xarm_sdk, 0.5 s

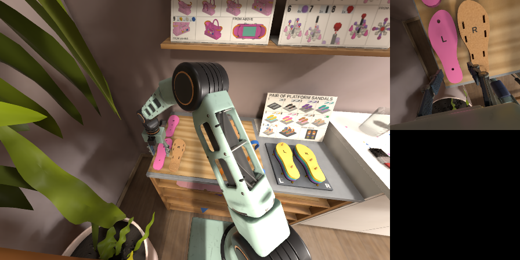R 412 392 81, 0 0 -100, 0 -100 0, 73. Base. Camera 0 145 714, 69 8 -72, 12 -99 0
arm.set_servo_cartesian([412.1, 391.9, 81.0, 179.8, 0.1, 0.0])
arm.set_gripper_position(449)
base.move(0.0, 0.0, 0.0)

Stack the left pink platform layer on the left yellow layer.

arm.set_servo_cartesian([412.6, 403.9, 80.7, 180.2, -0.2, 0.1])
